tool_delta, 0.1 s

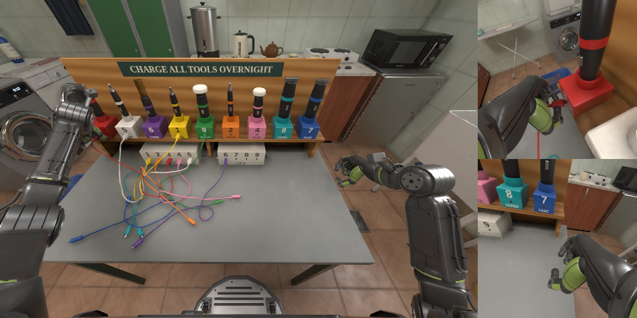R 338 442 346, -42 89 17, 28 -5 96, 17, tips 17 25 107, 17 69 107, 6 44 74, -10 40 66, -21 39 60. L -563 405 507, 0 91 42, 100 3 -8, 3, tips 15 -34 106, 18 -59 109, 6 -45 62, -11 -44 55, -23 -42 50. Base. Head 0 46. Camera 557, 0 72 70, 100 0 0

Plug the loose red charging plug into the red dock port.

R500500500500500500501t500500500i500500500m500500499r500500500l500500499 L498501499500500500497t507471477i508531472m500500500r500500500l501501500 B500500500 E499500
